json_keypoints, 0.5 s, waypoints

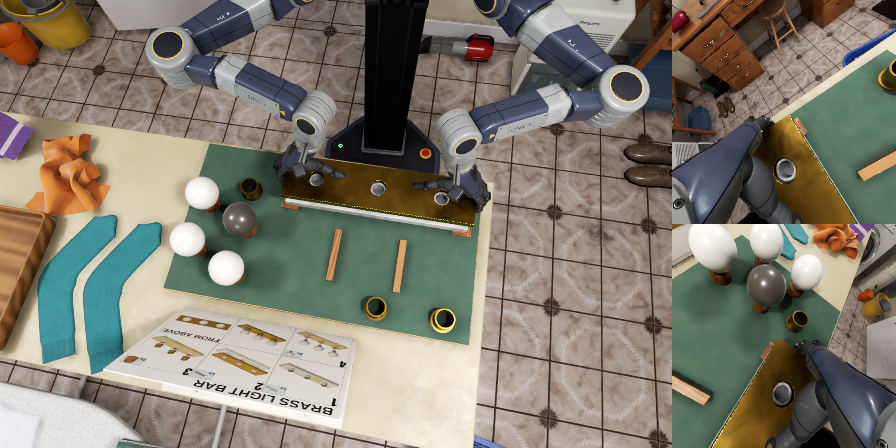R 418 -148 961, 10 40 -91, -5 -91 -41, 96, tips 15 -36 107, 21 131 107, 4 132 107, -12 131 104, -30 124 85. L 434 161 960, 6 -41 -91, -5 -91 41, 96, tips 15 36 106, 21 -130 107, 4 -132 108, -12 -131 105, -30 -124 85. Base. Camera 841 16 1895, -32 -10 -94, -13 99 -6
{"right": {"points": [405.6, -196.6, 1069.8, 420.5, -95.5, 984.2, 414.6, -201.2, 936.9], "thumb": [15.1, -36.2, 106.6], "index": [21.3, 130.7, 106.8], "middle": [4.0, 131.7, 107.5], "ring": [-12.4, 131.1, 104.4], "little": [-30.5, 124.0, 84.7]}, "left": {"points": [426.4, 210.0, 1069.2, 430.9, 107.8, 983.8, 436.2, 213.4, 936.3], "thumb": [15.0, 36.1, 106.4], "index": [21.3, -130.4, 106.6], "middle": [4.2, -131.6, 107.7], "ring": [-12.4, -131.1, 104.5], "little": [-30.5, -124.1, 84.5]}, "base": [0.0, 0.0, 0.000]}

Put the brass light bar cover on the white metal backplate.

{"right": {"points": [404.8, -192.6, 1067.1, 419.8, -90.5, 982.9, 413.9, -195.6, 934.2], "thumb": [15.1, -36.2, 106.5], "index": [21.1, 123.9, 111.1], "middle": [3.9, 123.6, 111.2], "ring": [-11.7, 127.4, 106.3], "little": [-30.2, 124.6, 83.9]}, "left": {"points": [426.2, 206.5, 1066.2, 430.3, 102.6, 982.8, 435.2, 207.4, 933.3], "thumb": [14.1, 35.8, 106.6], "index": [21.2, -124.4, 110.5], "middle": [4.1, -121.4, 111.8], "ring": [-12.4, -127.4, 107.0], "little": [-30.5, -124.5, 83.6]}, "base": [-0.3, 0.3, 0.000]}
